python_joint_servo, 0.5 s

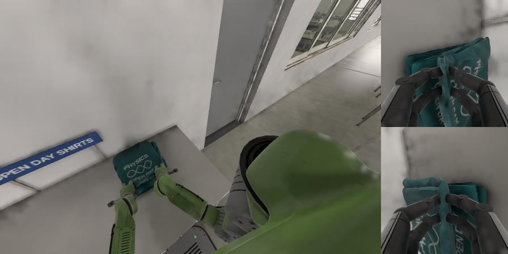R joints -26 -9 1 102 130 69 23, 520 -103 901, 70 -14 -70, -70 8 -71, 2, tips 17 -10 145, 18 8 143, -18 8 143, -18 -10 145. L joints -20 -28 37 82 147 58 2, 522 100 900, 68 -1 -73, 72 -14 67, 2, tips 20 10 144, 18 -8 143, -18 -8 144, -18 11 145. Torso joints 840. Base. Head -34 46. Camera 99 -46 1691, 57 -39 -72, -57 -82 0
right.servo_j([-0.460, -0.158, 0.021, 1.778, 2.272, 1.208, 0.399])
right.gripper.move(0.002)
right.move_thumb(0.017, -0.010, 0.145)
right.move_index(0.018, 0.008, 0.143)
right.move_middle(-0.018, 0.008, 0.143)
right.move_ring(-0.018, -0.010, 0.145)
left.servo_j([-0.342, -0.496, 0.646, 1.423, 2.574, 1.020, 0.029])
left.gripper.move(0.002)
left.move_thumb(0.020, 0.010, 0.144)
left.move_index(0.018, -0.008, 0.143)
left.move_middle(-0.018, -0.008, 0.144)
left.move_ring(-0.018, 0.011, 0.145)
torso.move(0.840)
base.move(0.000, 0.000, 0.000)
head.move(-0.601, 0.799)

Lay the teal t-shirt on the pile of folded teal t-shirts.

right.servo_j([-0.489, -0.184, -0.013, 1.752, 2.245, 1.130, 0.514])
right.gripper.move(0.000)
right.move_thumb(0.018, 0.019, 0.126)
right.move_index(0.018, -0.031, 0.115)
right.move_middle(-0.018, -0.030, 0.115)
right.move_ring(-0.018, 0.031, 0.115)
left.servo_j([-0.360, -0.514, 0.595, 1.418, 2.564, 0.929, 0.112])
left.gripper.move(0.000)
left.move_thumb(0.018, -0.019, 0.125)
left.move_index(0.018, 0.030, 0.116)
left.move_middle(-0.018, 0.031, 0.114)
left.move_ring(-0.018, -0.031, 0.114)
